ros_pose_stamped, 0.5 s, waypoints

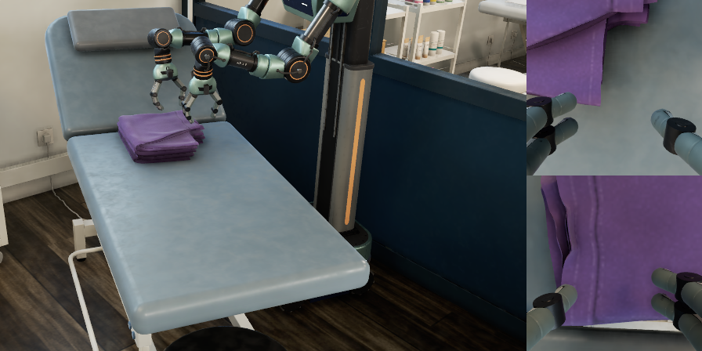R 562 -114 107, -9 23 -97, 100 2 -9, 61, tips 0 -39 146, 12 38 147, -12 38 147. L 537 147 153, -5 -19 -98, -100 1 5, 60, tips 0 39 145, 12 -38 147, -12 -38 147. Base. Camera 1232 2057 913, -40 -81 -43, -91 42 5
right_pose: {position: {x: 0.5617, y: -0.1144, z: 0.1068}, orientation: {x: -0.699, y: -0.704, z: -0.050, w: 0.113}}
right_gripper: {position: 0.0605}
right_thumb: {thumb_x: 0.0000, thumb_y: -0.0394, thumb_z: 0.1458}
right_index: {index_x: 0.0115, index_y: 0.0381, index_z: 0.1465}
right_middle: {middle_x: -0.0115, middle_y: 0.0384, middle_z: 0.1468}
left_pose: {position: {x: 0.5368, y: 0.1474, z: 0.1529}, orientation: {x: 0.702, y: -0.705, z: 0.050, w: 0.088}}
left_gripper: {position: 0.0601}
left_thumb: {thumb_x: 0.0000, thumb_y: 0.0391, thumb_z: 0.1453}
left_index: {index_x: 0.0115, index_y: -0.0384, index_z: 0.1467}
left_middle: {middle_x: -0.0115, middle_y: -0.0379, middle_z: 0.1469}
base: {forward: 0.0000, left: 0.0000, turn_left: 0.000}

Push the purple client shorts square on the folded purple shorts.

right_pose: {position: {x: 0.5577, y: -0.1071, z: 0.1104}, orientation: {x: -0.699, y: -0.705, z: -0.049, w: 0.107}}
right_gripper: {position: 0.0603}
right_thumb: {thumb_x: 0.0000, thumb_y: -0.0387, thumb_z: 0.1454}
right_index: {index_x: 0.0115, index_y: 0.0386, index_z: 0.1465}
right_middle: {middle_x: -0.0115, middle_y: 0.0380, middle_z: 0.1467}
left_pose: {position: {x: 0.5328, y: 0.1540, z: 0.1536}, orientation: {x: 0.701, y: -0.705, z: 0.059, w: 0.091}}
left_gripper: {position: 0.0606}
left_thumb: {thumb_x: 0.0000, thumb_y: 0.0393, thumb_z: 0.1454}
left_index: {index_x: 0.0115, index_y: -0.0387, index_z: 0.1468}
left_middle: {middle_x: -0.0115, middle_y: -0.0388, middle_z: 0.1476}
base: {forward: -0.0309, left: 0.0527, turn_left: -0.001}
